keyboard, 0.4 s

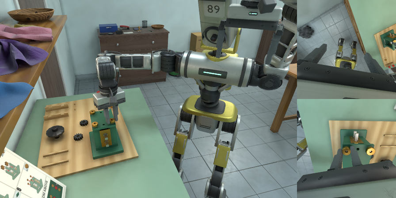R -148 494 671, 0 100 0, -84 0 -55, 24. L 247 181 522, 0 100 0, -91 0 40, 110. Base. Camera 1486, 0 51 86, 100 0 0

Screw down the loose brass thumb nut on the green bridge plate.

R> q1 z15
